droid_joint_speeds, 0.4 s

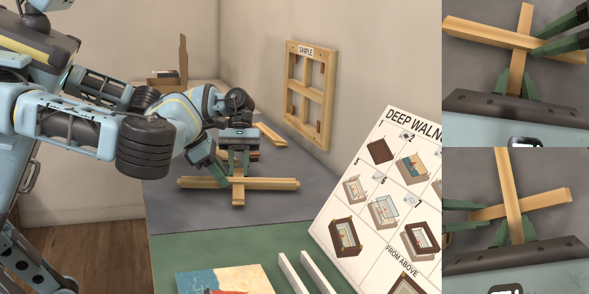R joints 103 37 -89 116 -136 88 96, 540 -149 28, 56 -8 -83, -24 -97 -7, 27. L joints 89 -4 -46 48 -105 85 -67, 592 -86 19, -15 -61 -77, -97 25 0, 27. Torso joints 420. Base. Camera 308 -1204 459, 20 93 -30, 98 -20 1

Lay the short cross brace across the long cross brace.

[0.05, -0.10, -0.11, -0.07, -0.02, 0.09, -0.01, 0.87, 0.00, 0.00, 0.00, 0.01, 0.00, 0.00, 0.01, 0.86, -0.002, 0.000, 0.000, 0.000]
